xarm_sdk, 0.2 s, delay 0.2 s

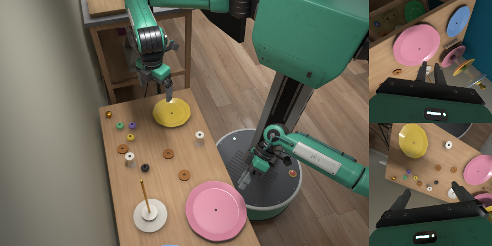R 476 -328 350, 0 0 -100, 0 100 0, 110. L 501 72 166, 65 -8 -76, 71 42 57, 20. Base. Camera 956 170 1051, -48 -37 -79, -62 79 1
right.set_servo_cartesian([476.4, -327.8, 349.9, 179.9, -0.1, -180.0])
right.set_gripper_position(850)
left.set_servo_cartesian([501.0, 72.4, 166.1, 143.2, 19.0, 106.8])
left.set_gripper_position(156)
base.move(0.0, 0.0, 0.0)

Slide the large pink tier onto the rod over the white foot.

right.set_servo_cartesian([476.4, -327.8, 349.8, 179.9, -0.1, -180.0])
left.set_servo_cartesian([449.8, 55.6, 97.3, 126.7, 7.4, 88.4])
